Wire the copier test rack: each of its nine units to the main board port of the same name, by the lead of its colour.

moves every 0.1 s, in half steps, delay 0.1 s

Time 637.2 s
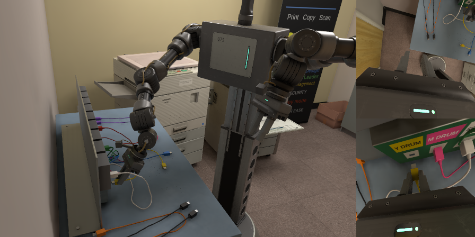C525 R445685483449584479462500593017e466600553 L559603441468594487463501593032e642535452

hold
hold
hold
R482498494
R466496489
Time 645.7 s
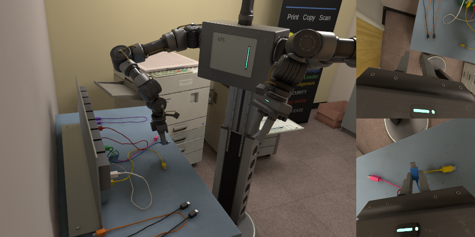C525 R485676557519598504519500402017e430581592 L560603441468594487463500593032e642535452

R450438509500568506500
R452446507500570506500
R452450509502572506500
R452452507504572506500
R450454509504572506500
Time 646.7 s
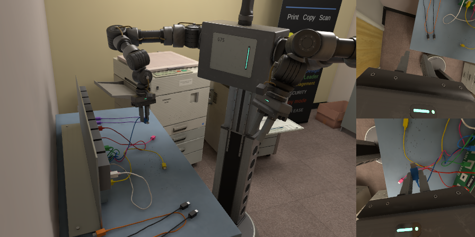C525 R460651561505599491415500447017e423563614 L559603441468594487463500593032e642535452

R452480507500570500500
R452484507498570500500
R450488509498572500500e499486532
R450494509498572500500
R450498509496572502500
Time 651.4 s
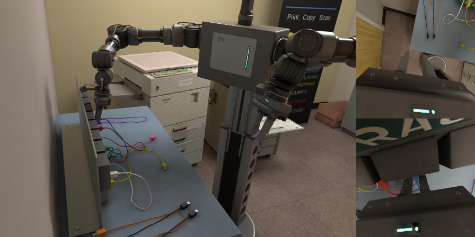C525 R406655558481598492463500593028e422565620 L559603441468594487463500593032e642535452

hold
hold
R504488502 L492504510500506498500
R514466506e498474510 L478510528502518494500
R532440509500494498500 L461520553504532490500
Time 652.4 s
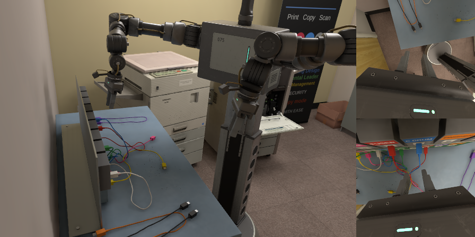C525 R427634562485598489441500581032e423548625 L542612464482598502512500599032e613533450

R596414488506432494500e514418484 L428538597498560490500
R574406475508428494500e520410474 L428540597498562494500
R543404463510430494500e523416468 L428538595500560496500
R521406454510434494500e525424464 L426538597500560498500
R505416454508444496500e527430464 L424538597502562502500
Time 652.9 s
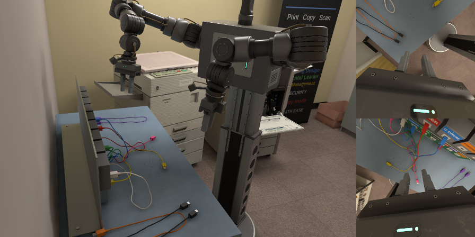C525 R443611555496599489406500535032e428528619 L524622489491599508560500580032e583535457

R497436462506458498500e525440468 L424538599504562506500
R496462478504474498500 L430536593506560506500
R500482490502488498500 L435534589506556506500
L445528575506546504500e433522545
L459520557506534504500e453510537
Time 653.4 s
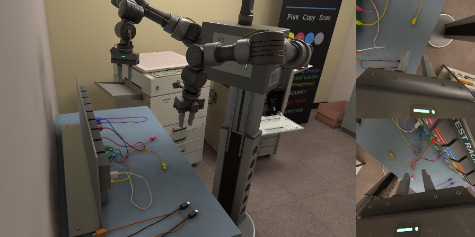C525 R442602550499600492401501514032e431519615 L507631511493598516591500541032e561542469

L473512534504520502500e470504524
L490506512502508502500e488502510
Le498506500
R502500498
hold
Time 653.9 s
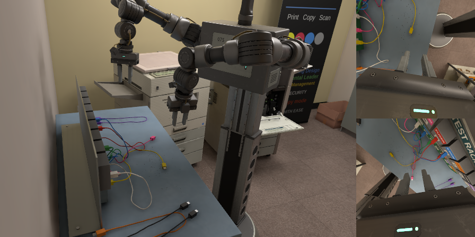C525 R442602550499600491401501514032e431519615 L503632516493598519595500532032e557543472

hold
hold
hold
R500500502
R500500500 L502500500
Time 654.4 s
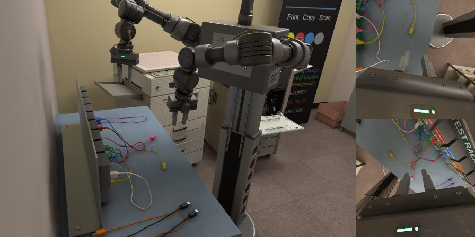C525 R442602550499600491401501514032e431519615 L503632516493598519595500532032e557543471

hold
hold
hold
B500500497
B500500490
B500500478
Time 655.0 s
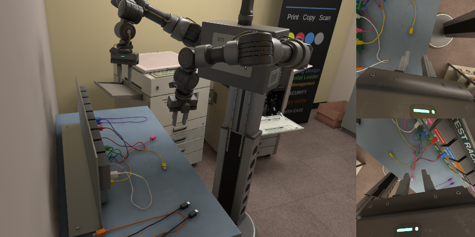C525 R441602551499600492401501515032e431520616 L502633516494598519595500532032e556543472

R500500504 B500500465
R498500506 L498498504 B500500453
B500500443
R498500506 L498498506 B500500436
B500500428
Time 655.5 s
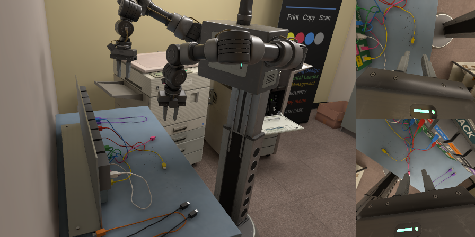C525 R436602576498600492405501532032e437520641 L490632531497598520599500515032e535543478

B500500423
R502498502 B500500419
L500500500 B500500416
L500500502 B500500417
B500500420
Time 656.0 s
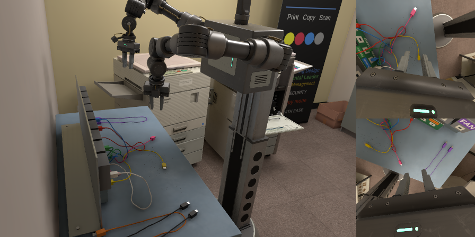C525 R436602618496600493418501558032e456520680 L475632559503598520599500486032e503543495

B500500424
L502500498500502500500 B500500428
B500500437
R500498496 B500500444
L500500498 B500500455
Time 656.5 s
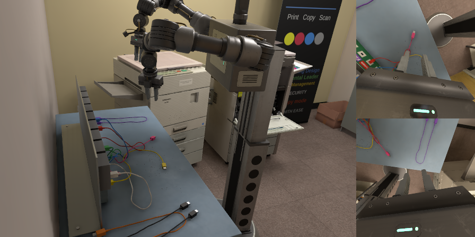C525 R446602652494600494435501576032e481520707 L470632585508598518592500462032e481543517

L500500496 B500500465
R500500496 L500500496500498500500 B500500478
R500500494
L500500494
hold
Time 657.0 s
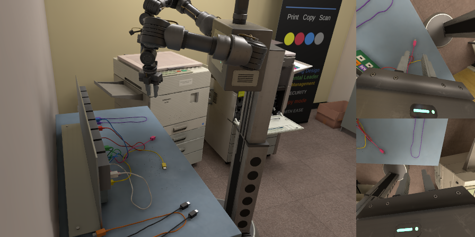C525 R450602661493600494440501580032e489520714 L469632593509598518590500456032e476543524

hold
R500500500
hold
hold
hold
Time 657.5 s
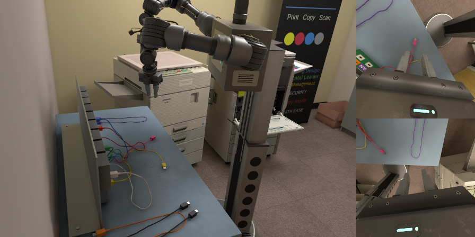C525 R450602661493600494440501580032e488520714 L469632593509598518590500456032e476543523

hold
L500520498
L500544500
L502572500
L500590502
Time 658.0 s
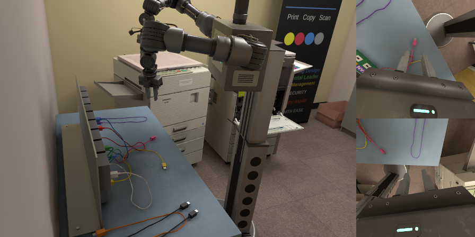C525 R450602660493600494440501580032e488520714 L469640592509598518590500456032e475549524

L502606500
L502612498e498578514
L502614498e502580514
L500612498e504578520
L500604500500500502500
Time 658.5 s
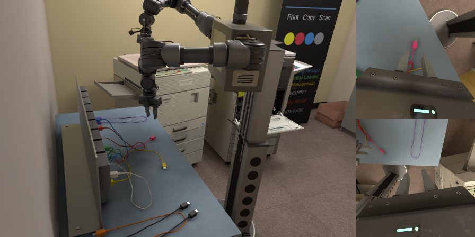C525 R450602660493600494440501580032e488520714 L469668592509598518590499456032e475569528

L500592500
L502570500
L502550500
L500526498
hold
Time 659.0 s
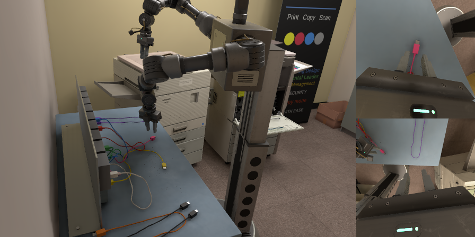C525 R450602660494600494440501580032e488520714 L470684592509598518590500456032e477581531

hold
hold
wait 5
L504516504
L506534510502500500500
L508546512
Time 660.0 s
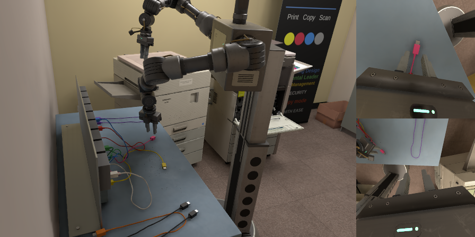C525 R450602660493600494440501580032e488520714 L470687593509598518590500456032e478583532

L506546510502498498500
L504538506
L502532502500500500500
L500518500
hold
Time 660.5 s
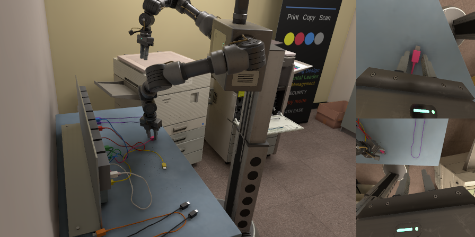C525 R450602660493600494440501580032e488520714 L471696594509598519590500456032e480590535

hold
L500500498500500500468
hold
hold
hold
hold
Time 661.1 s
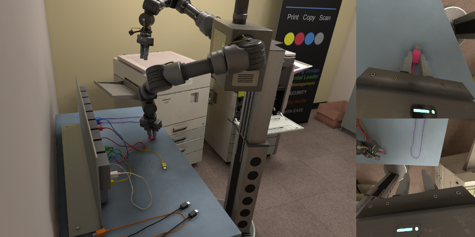C525 R450602660493600494440501580032e488520714 L471696594509598519590500456017e480590535

hold
L500474498e492476494
L498446494500498500500e486458480
L492416486500492500500e479436466
L490404474498482500500
L481398458496464500500
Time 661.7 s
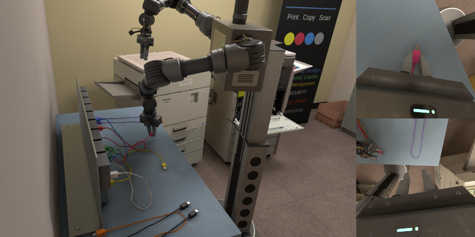C525 R450602660494600494440501580032e488520714 L470685593508598519592500460017e477579529

L477406444494448500500
L473416434494436500500
L473426430492432500500e501448438
L473434428492430500500
L471436430492428498500
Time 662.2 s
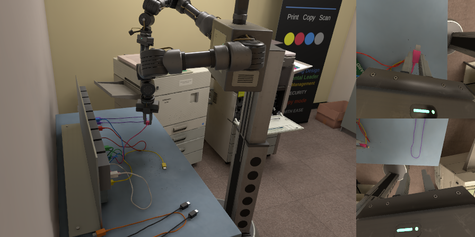C525 R450602660494600494440501580032e488520714 L464663578499599515600500507017e476566512

L471442428494426498500
L471450430496428498500
L471460428498428498500
L471466428500428500500e515478448
Re500500500 L473474428502428502500e517482450
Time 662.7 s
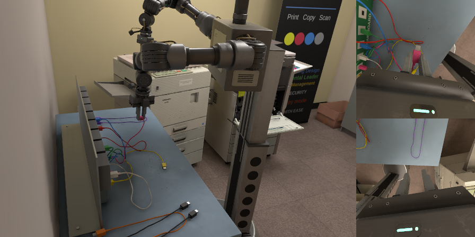C525 R450602660494600494440501580032e488520714 L456650560493599509576500565017e479559499

L471482428502428504500
L473490430502428506500
L473498428502428508500
L473504430502430510500
L469508428502430512500
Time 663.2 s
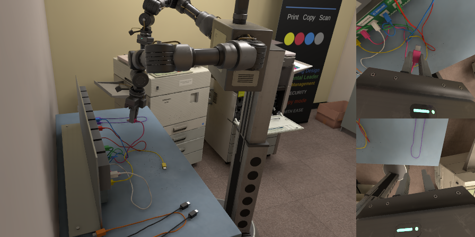C525 R450602660493600494440501580032e488520714 L449647543484599504525500597017e484559487

L465512429500430514500e514510472
L461516431498434512500e508508484
L447524435498442510500
L435530441498456508500
L437530455498474506500
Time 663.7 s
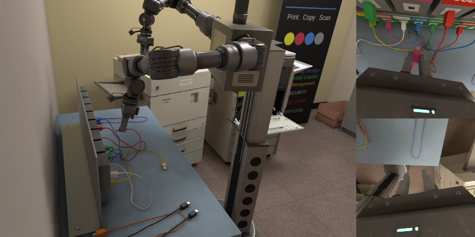C525 R450602660493600494440501580032e488520714 L439651525476597492470500595017e486563484

L450524473
L472512490
L490504498
hold
hold
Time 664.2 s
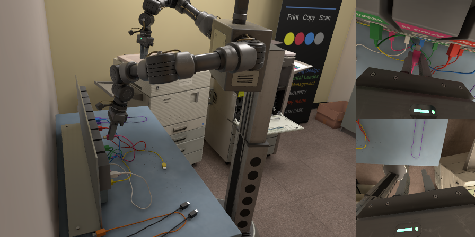C525 R450602660494600494440501580032e488520714 L430656520474596489463500593017e485566486

hold
hold
L486498490
L472496482
L470496482500498502500
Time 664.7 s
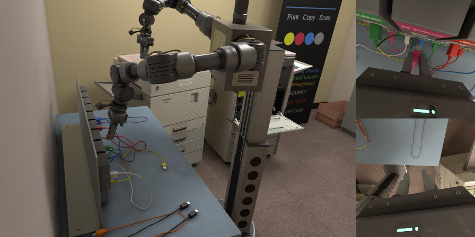C525 R450602660494600494440501580032e488520714 L428655519474596490463500593017e485566486

L478498488
L482500492
L480500492498500502500
L474500488498500504500
L472500488498500506500
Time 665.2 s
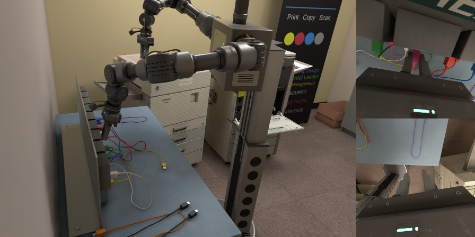C525 R451602660493600494440501580032e488520714 L423655517474596489462500593017e484566488

L474500488498500506500
hold
L482500492498500506500
L484500492e500490498
L494500496500500502500
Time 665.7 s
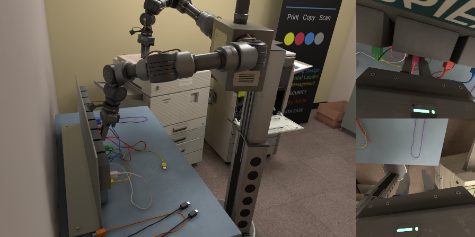C525 R451602661493600494440500580032e488520714 L422655516473596489462500593017e484566488

L502500500500500500500
L504500502
L504500502
hold
hold
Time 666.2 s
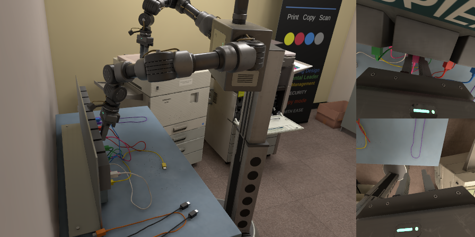C525 R450602660494600494440501580032e488520714 L422655516473596489462500593017e484565488

L504500502500500498515
hold
hold
hold
R502510498498498502500 L506488502
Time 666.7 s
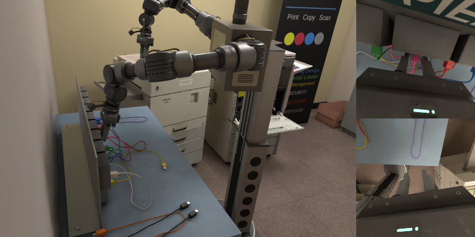C525 R450602660494600494440501580032e488520714 L423655517474596489462500593032e484565488

R506532496496494504500 L514468506
R510562492494494508500 L530446510502506500500
R514586490492496512500 L548430511500518500500
R516596490490502514500 L566430509500534500500
R518598488490510514500e490562518 L580436507500552500500
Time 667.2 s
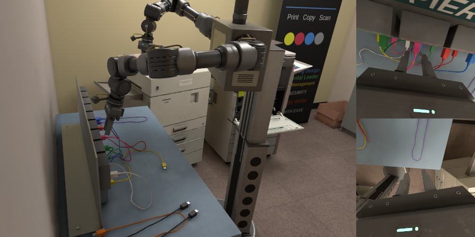C525 R452616659488599490438500578032e487530718 L430644518473596491470500595032e488557480

R514584488492516512500 L588446501500562500500
R512564490494518510500 L590448497500568500500e561462423
R508538494496512506500 L586446491500570500500e565462427
R504518498 L580438483500570502500e573462429
L564422469502566502500
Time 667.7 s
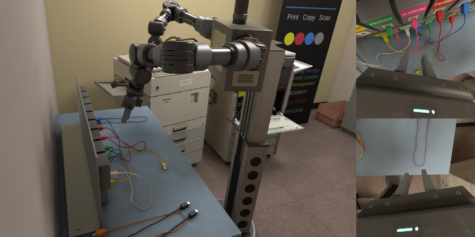C525 R455632656478597487447500585032e485539719 L450630518471595506523501597032e503548462

L545408451502558502500
L523404438502544502500
R500498498500502500500 L505410434504530502500
L491426440504518502500e550468475
L487446456502510502500e534466487
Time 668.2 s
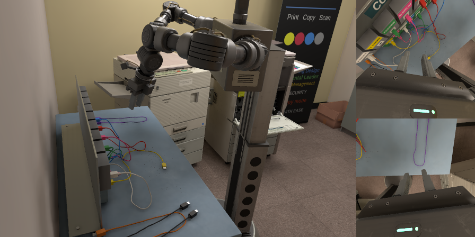C525 R455632656478597487447500585032e484539719 L458608505473594520559500581032e521540449

L490468474e518470498
L496486490
hold
hold
hold
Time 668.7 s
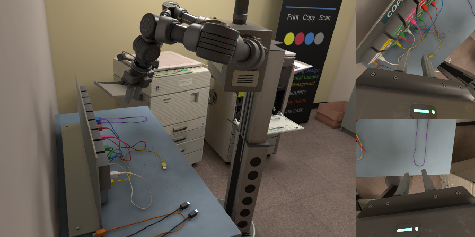C525 R455632657478597487447500585032e485540719 L456602500473594521561500579032e524536449

R500500500
B500500501
B500500510
B500500527
R500500498 L502500498 B500500547
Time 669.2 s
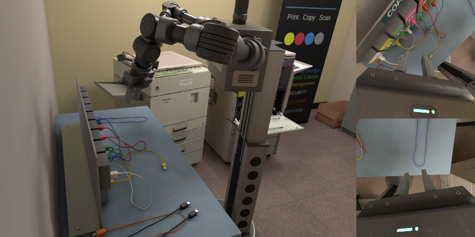C525 R454632655478597486446500584032e481540716 L458602498473594520560500580032e528536447

R500498492500498500500 L504500492 B500500560
B500500565
B500500561
B500500551
B500500534
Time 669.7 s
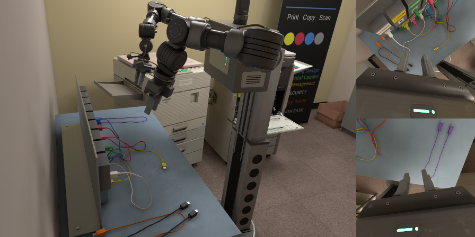C525 R444632626482597482429500571032e458540693 L481603474469594514542500591032e560536440

hold
R498502508 L494498508
hold
L498500502
hold
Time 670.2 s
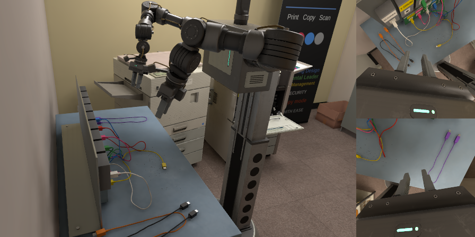C525 R443632622483597481426500568032e456540691 L485602472469594513538500592032e563536439

hold
L502500498
hold
R500500502
hold
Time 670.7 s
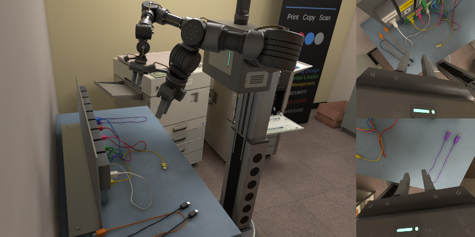C525 R443632622483597481426500568032e456540691 L486602471469594513538500592032e564536439

R500500500
R488506502500502500500
R468514507498508502500
R440528513496514504500
R416540519494518506500
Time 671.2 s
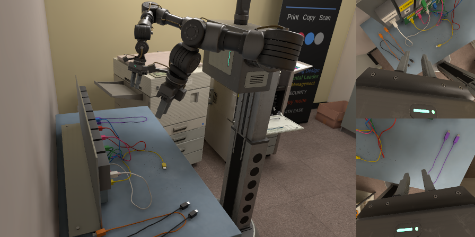C525 R439634623481596481429500570032e456542692 L486602471469594513538500592032e564536439

R400550524494522506500
R392556526494524506500e492536494
R390562524494524508500
R394564522494524510500
R396570522496524510500
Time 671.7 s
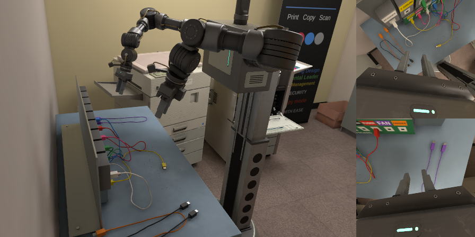C525 R414647628473594481443500582032e454553691 L485602471469594513538500592032e564536439

R400574522496524508500
R406582520496524508500
R416590515496524508500e483566452
R440596511498524506500e487568450
R466600507498524504500e489570448
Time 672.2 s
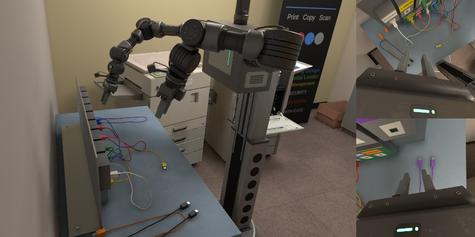C525 R391668633464592485461500592032e449568680 L485602471469594513538500592032e564536439

R488584500498520502500
R498566498500516502500
R500538498500510502500
hold
R500502502
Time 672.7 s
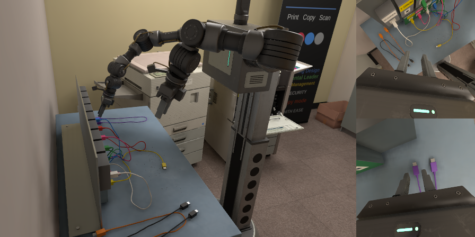C525 R388684634461591490474500597032e449579673 L485602471469594513538500592032e564536439

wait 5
R500500498
hold
hold
hold
R496516498
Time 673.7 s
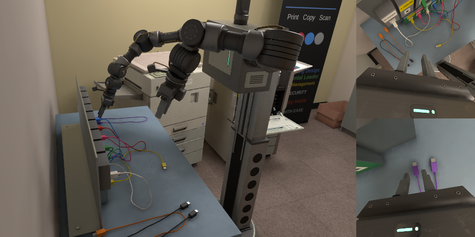C525 R388684634461591489474500597032e449579673 L485602471469594513538500592032e564536439

R490532496
R490544494500502500500
R492546496
R496540498
R498530500
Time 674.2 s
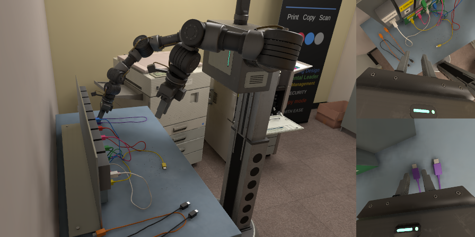C525 R386694633461591490475500597032e450587667 L485602471469594513538500592032e564536439

R502518498
R502508500
hold
hold
R500498500500500500468
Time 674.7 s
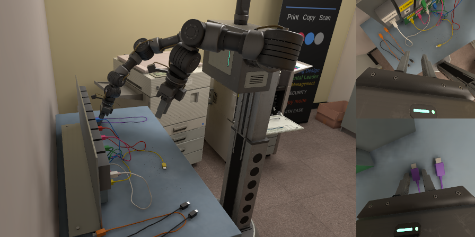C525 R386696633460591490475500597032e450589666 L485602471469594513538500592032e564536439

hold
hold
hold
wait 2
R502476500
R506448500e492454526
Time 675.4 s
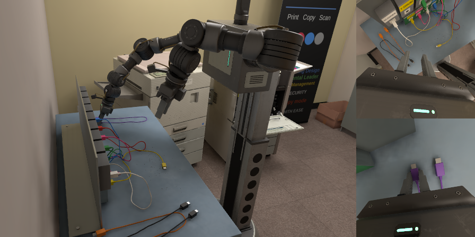C525 R386695633460591490475500597017e450588667 L485602471469594513538500592032e564536439

R512418500e491430540
R524404496e495422546
R540396485500498500500e499422548
R556398473500496498500e503428544
R569404463500496498500e503432534
